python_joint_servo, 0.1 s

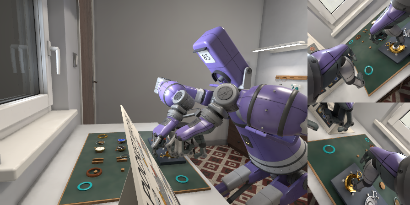R joints 143 14 -97 113 -116 73 -99, 492 101 820, 0 0 -100, 92 40 0, 39, tips 15 9 115, 15 84 117, 6 44 74, -10 40 66. L joints 150 80 -95 137 76 -73 49, 462 238 861, 0 0 -100, -98 17 0, 28, tips 16 -17 107, 16 -77 107, 7 -43 74, -10 -40 66. Torso joints 213. Base. Camera 675 716 1114, -21 -96 -15, -98 21 3
right.servo_j([2.496, 0.252, -1.696, 1.970, -2.024, 1.274, -1.719])
right.gripper.move(0.039)
right.move_thumb(0.015, 0.009, 0.115)
right.move_index(0.015, 0.084, 0.117)
right.move_middle(0.006, 0.044, 0.074)
right.move_ring(-0.010, 0.040, 0.066)
left.servo_j([2.619, 1.399, -1.654, 2.384, 1.334, -1.276, 0.862])
left.gripper.move(0.028)
left.move_thumb(0.016, -0.017, 0.107)
left.move_index(0.016, -0.077, 0.107)
left.move_middle(0.007, -0.043, 0.074)
left.move_ring(-0.010, -0.040, 0.066)
torso.move(0.213)
base.move(0.000, 0.000, 0.000)

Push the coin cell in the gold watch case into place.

right.servo_j([2.487, 0.251, -1.704, 1.973, -2.039, 1.271, -1.712])
right.move_middle(0.006, 0.043, 0.074)
left.move_middle(0.007, -0.043, 0.075)
left.move_ring(-0.010, -0.041, 0.065)
